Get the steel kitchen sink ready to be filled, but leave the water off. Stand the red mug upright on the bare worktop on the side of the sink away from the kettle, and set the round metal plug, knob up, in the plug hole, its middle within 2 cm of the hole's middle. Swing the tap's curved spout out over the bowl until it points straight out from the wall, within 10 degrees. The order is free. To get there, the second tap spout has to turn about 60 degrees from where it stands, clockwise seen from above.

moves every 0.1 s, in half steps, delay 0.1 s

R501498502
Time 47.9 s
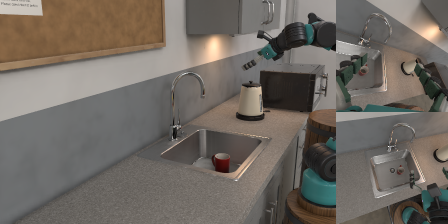C516 R588546595459545579569459560116

R497502505
R492510515
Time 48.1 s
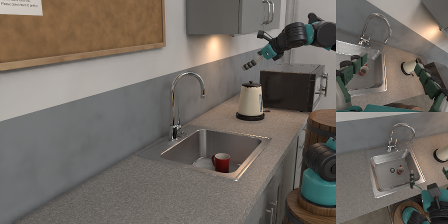C516 R587546596459545579569460560116

R482520531
R469534547
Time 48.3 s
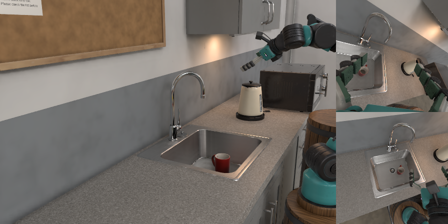C516 R586547598459546579569460560116

R461544559
R456552569497502503497
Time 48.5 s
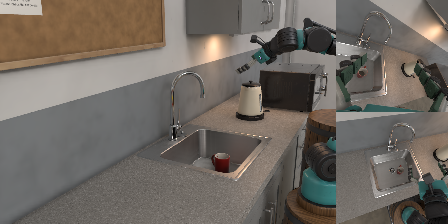C516 R582552604459546579569459559116

R454554573491504505500
R453556574485508507484
